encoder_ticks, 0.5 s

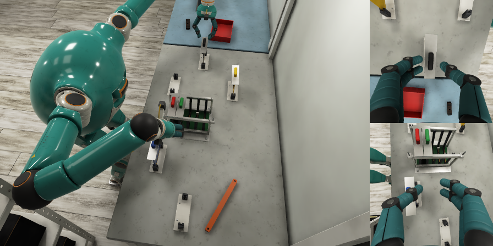R joints 100 108 -48 120 132 -73 40, 425 -235 206, 12 53 -84, 99 -1 14, 34, tips 0 -26 146, 12 25 147, -12 25 146. L joints 96 98 -46 101 -66 99 -145, 472 360 167, 0 -18 -98, -100 -3 0, 34, tips 0 26 146, 12 -25 146, -12 -25 146. Torso joints 350. Base. Camera 552 -678 921, -9 56 -83, 99 17 0
3189,3274,1498,3413,3554,1221,2504,34,0,-26,146,12,25,147,-12,25,146,3143,3165,1524,3198,1293,3174,402,34,0,26,146,12,-25,146,-12,-25,146,350,0,0,2048

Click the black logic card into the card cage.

3189,3274,1498,3413,3554,1221,2504,35,0,-26,146,12,26,147,-12,26,147,3130,3165,1520,3204,1283,3159,398,29,0,21,146,12,-21,146,-12,-21,146,350,0,0,2048
